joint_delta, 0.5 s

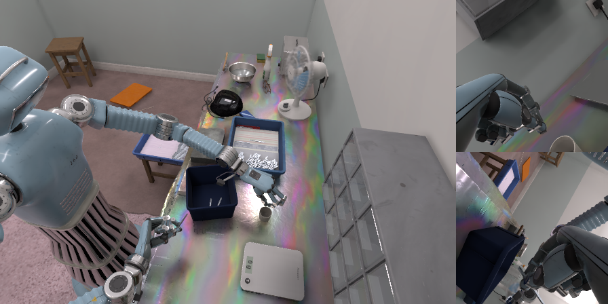R joints 48 76 -60 114 -19 31 1, 475 -51 196, 82 51 -25, -55 83 -12, 0, tips 19 76 126, 19 94 127, 6 65 80, -10 65 57, -22 63 51. L joints 57 38 -41 61 50 -25 10, 779 147 109, 24 -9 -97, -91 32 -26, 10, tips 25 -81 126, 25 -95 126, 7 -119 127, -9 -63 65, -21 -61 57. Torso joints 346. Camera 685 -384 953, -10 67 -74, 99 17 3

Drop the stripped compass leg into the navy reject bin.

Rt499508497i500491497m501500496r500501500l500499500 L502468464409574574421490t500497499i499503499m500501500r500500500l500500500
